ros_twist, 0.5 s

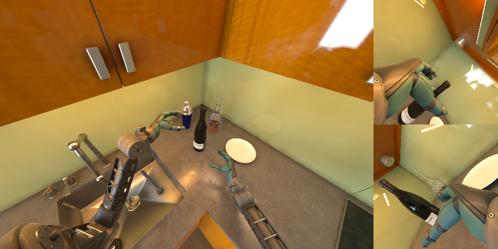R 616 148 121, -1 100 0, 100 1 0, 96, tips 15 -12 123, 21 106 124, 4 106 125, -13 107 122. L 533 325 364, 77 -61 -16, -62 -78 -1, 80, tips 15 1 124, 24 -94 125, 6 -95 125, -10 -40 66. Base. Camera 225 50 741, 57 44 -70, 61 -79 0

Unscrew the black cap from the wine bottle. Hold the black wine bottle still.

right_twist: {linear: {x: 0.000, y: 0.000, z: 0.000}, angular: {x: 0.00, y: 0.00, z: 0.00}}
right_gripper: {position: 0.096}
right_thumb: {thumb_x: 0.000, thumb_y: 0.000, thumb_z: 0.000}
right_index: {index_x: 0.000, index_y: 0.000, index_z: 0.000}
right_middle: {middle_x: 0.000, middle_y: 0.000, middle_z: 0.000}
right_ring: {ring_x: 0.000, ring_y: 0.000, ring_z: 0.000}
left_twist: {linear: {x: 0.000, y: 0.000, z: 0.000}, angular: {x: 0.00, y: 0.00, z: 0.00}}
left_gripper: {position: 0.081}
left_thumb: {thumb_x: 0.000, thumb_y: 0.000, thumb_z: 0.000}
left_index: {index_x: 0.000, index_y: 0.000, index_z: 0.000}
left_middle: {middle_x: 0.000, middle_y: 0.000, middle_z: 0.000}
left_ring: {ring_x: 0.000, ring_y: 0.000, ring_z: 0.000}
cmd_vel: {linear: {x: 0.180, y: -0.038}, angular: {z: 0.157}}
